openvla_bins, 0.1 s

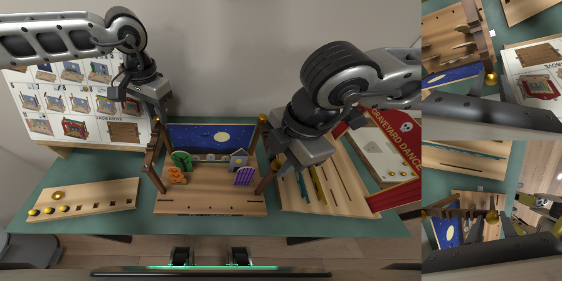R 149 52 351, 0 62 79, 30 75 -59, 36. L -151 -67 442, 0 61 79, -87 -39 30, 31. Base. Head 0 52. Camera 527, 0 -61 -79

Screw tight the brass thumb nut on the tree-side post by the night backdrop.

128 128 128 128 128 128 95 128 128 128 128 128 128 72 128 128 128 128 128
